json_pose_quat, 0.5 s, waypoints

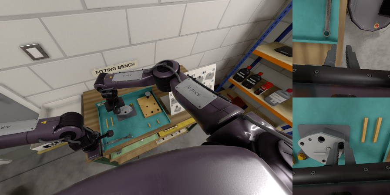R 503 70 888, 0 0 -100, -19 98 0, 11. L 292 180 898, 0 0 -100, -100 -9 0, 20. Base. Camera 128 -20 1489, 58 -18 -79, -29 -96 0
{"right": {"position": [0.503, 0.070, 0.888], "rotation": [0.001, -0.097, 0.995, 0.001], "gripper": 0.011}, "left": {"position": [0.292, 0.180, 0.898], "rotation": [0.000, 0.737, -0.675, 0.000], "gripper": 0.020}, "base": [0.000, 0.000, 0.000]}

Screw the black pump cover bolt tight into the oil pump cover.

{"right": {"position": [0.502, 0.070, 0.887], "rotation": [-0.003, 0.418, 0.909, 0.000], "gripper": 0.000}, "left": {"position": [0.292, 0.180, 0.897], "rotation": [0.000, 0.738, -0.675, 0.000]}}
